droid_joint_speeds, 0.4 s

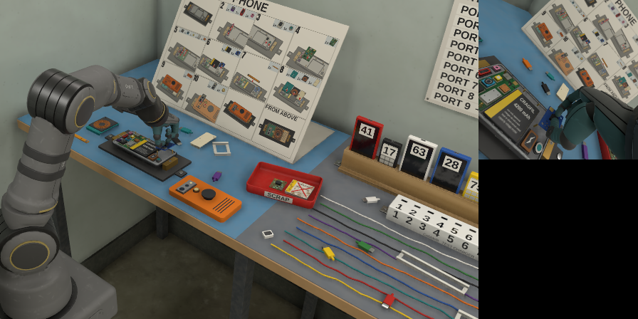R joints 28 16 44 109 -41 28 44, 531 88 53, 0 0 -100, 100 -1 0, 1, tips 15 28 90, 16 47 92, 6 38 54. Torso joints 404. Base. Camera -326 -687 804, 69 45 -56, 58 -81 7

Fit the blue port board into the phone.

[-0.02, 0.01, -0.03, 0.02, -0.04, -0.03, 0.04, 1.00, 0.000, 0.000, 0.000, 0.000, 0.000, 0.000, 0.000, 0.000, 0.000, 0.000, 0.000, 0.000, 0.000]
